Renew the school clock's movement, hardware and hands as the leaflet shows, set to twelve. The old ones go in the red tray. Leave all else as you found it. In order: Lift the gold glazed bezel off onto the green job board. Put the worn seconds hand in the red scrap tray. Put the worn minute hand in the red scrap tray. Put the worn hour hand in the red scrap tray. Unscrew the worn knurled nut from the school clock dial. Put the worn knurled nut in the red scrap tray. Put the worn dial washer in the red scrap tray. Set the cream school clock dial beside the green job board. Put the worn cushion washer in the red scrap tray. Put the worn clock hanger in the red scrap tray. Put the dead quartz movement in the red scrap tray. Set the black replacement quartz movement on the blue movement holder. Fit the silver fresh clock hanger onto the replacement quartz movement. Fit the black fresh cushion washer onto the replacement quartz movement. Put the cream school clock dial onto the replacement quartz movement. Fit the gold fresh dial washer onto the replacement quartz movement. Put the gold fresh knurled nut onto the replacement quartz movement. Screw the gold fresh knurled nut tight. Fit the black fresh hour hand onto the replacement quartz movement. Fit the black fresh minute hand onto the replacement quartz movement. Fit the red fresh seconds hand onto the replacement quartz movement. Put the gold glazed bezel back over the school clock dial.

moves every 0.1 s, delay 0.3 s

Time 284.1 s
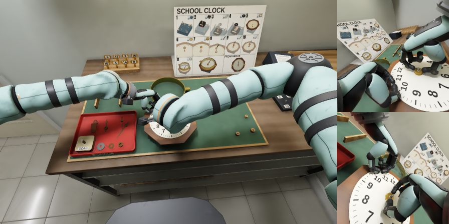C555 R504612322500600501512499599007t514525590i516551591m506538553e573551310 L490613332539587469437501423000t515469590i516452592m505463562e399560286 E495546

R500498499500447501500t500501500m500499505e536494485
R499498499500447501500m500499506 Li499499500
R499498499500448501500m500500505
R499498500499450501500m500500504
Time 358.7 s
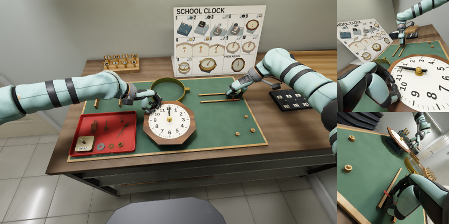C555 R574625360499600500401499490001t515528590i516548592m505536562e602566295 L490613332539587469437501423000t515469590i516452592m505463562e399560286 E495546

Rt500502499i501497498m500500498
Rm500500497
Rt500503499i500496499
R500498498m500500497
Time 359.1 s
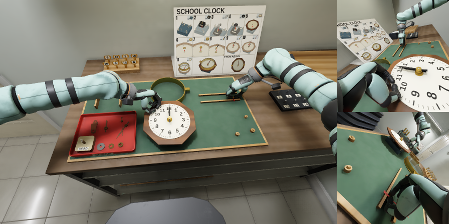C555 R574625360499600500401499490001t515528590i515547592m505536562e602566295 L490613332539587469437501423000t515469590i515452592m505463562e399560286 E495546

R500496499
R500493499i501497498m500500498
R499491499 Li500501500
R499489498 Lt499501500
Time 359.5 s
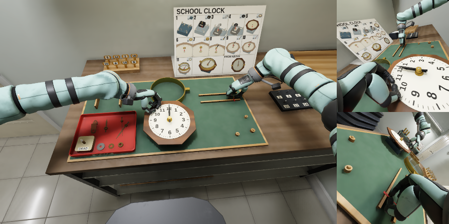C555 R574625360499600500401499490001t515528590i515546592m505537558e603566295 L490613332539587469437501423000t515469590i515452592m505463562e399560286 E495546

R499488498
R499487499
R499491499
hold
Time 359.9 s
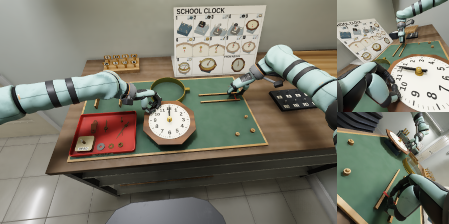C555 R574621360499600500401499490001t515528590i516546592m505537557e604564294 L490613332539587469437501423000t515469590i515452592m505463562e399560286 E495546

Lt499500501i500500501
Li500499501
R498498498
R492495495
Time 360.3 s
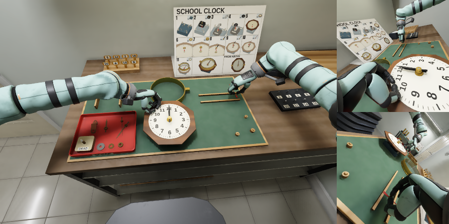C555 R574619360499600500401499490001t515528590i516546592m505537557e604563294 L490613332539587469437501423000t515469590i515453592m505463562e399560286 E495546

R485491491500502500500
R474486486500503500500
R466482481500503500500
R460481478500504501500
R457481477500504501500e506489497 Li499499500
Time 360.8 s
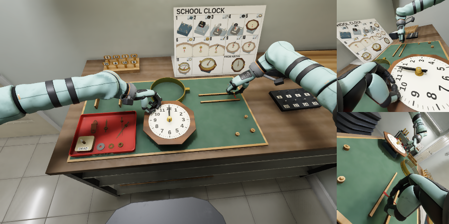C555 R570617358499600500400499491001t515528590i516546592m505537557e606562293 L490613332539587469437501423000t514469590i516452592m505463562e399560286 E495546

R456483477499504501500 Lt500501500
R455486476499504501500t501503499
R454489475500503500500t501504498
R454493475500503500500 Lt500501501
